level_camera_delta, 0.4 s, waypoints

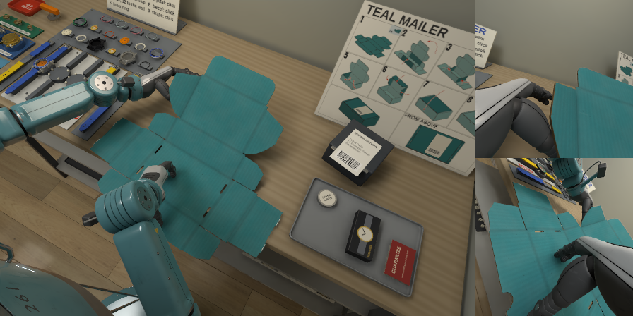R -150 635 272, 11 99 -2, 2 2 100, 96, tips 15 -12 123, 21 106 124, 1 110 123. L -103 597 563, 87 44 -22, -27 6 -96, 96, tips 12 11 123, 21 -106 124, 4 -106 125. Base. Camera 652, 3 86 52, 100 -4 0

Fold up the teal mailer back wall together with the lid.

R499512495494499501500t500501500i500499500m506492503 L478454452494504506500t507501501 B500500500
